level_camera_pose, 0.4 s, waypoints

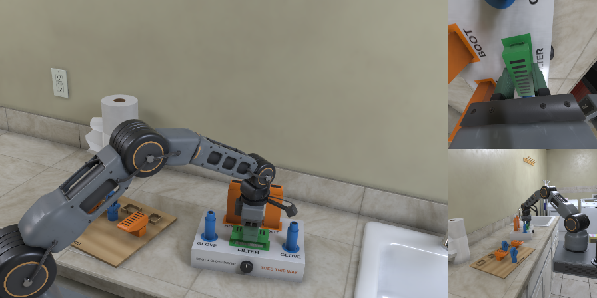R 114 707 989, 0 100 0, -14 0 -99, 33. Base. Camera 809, 3 42 90, 100 -6 0
R529677497500600500486500401033 B500500500

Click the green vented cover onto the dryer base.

R529679497500600500486500401021
